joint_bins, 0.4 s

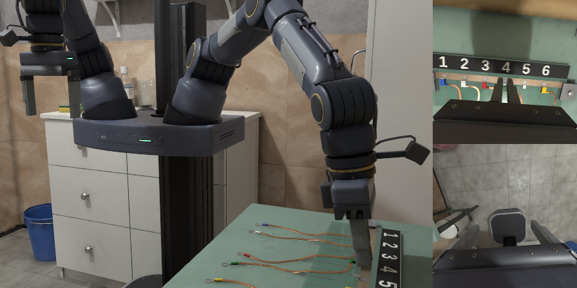R joints -34 41 -2 91 -18 59 43, 445 13 201, 0 0 -100, 0 -100 0, 110. L joints 39 59 -7 50 -20 52 58, 495 639 20, 0 18 -98, 100 0 0, 9. Torso joints 532. Camera 1096 670 295, -90 -39 -19, -40 92 -1

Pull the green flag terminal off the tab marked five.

128 128 128 128 128 128 128 255 128 129 128 127 128 129 128 62 128
